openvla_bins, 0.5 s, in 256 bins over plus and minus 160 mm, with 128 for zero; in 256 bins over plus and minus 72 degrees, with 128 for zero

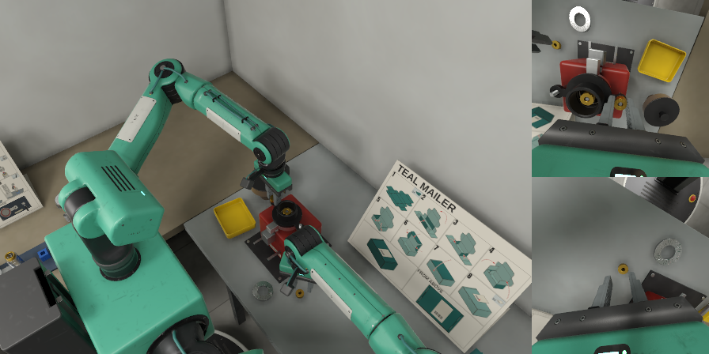R 98 291 1165, 5 65 76, -95 -20 23, 31. L 23 57 1222, 5 65 76, -58 -60 55, 21. Base. Camera 1142, -5 -65 -76

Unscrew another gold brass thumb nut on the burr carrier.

142 111 98 130 152 155 153 128 128 128 122 60 47 1 128 128 128
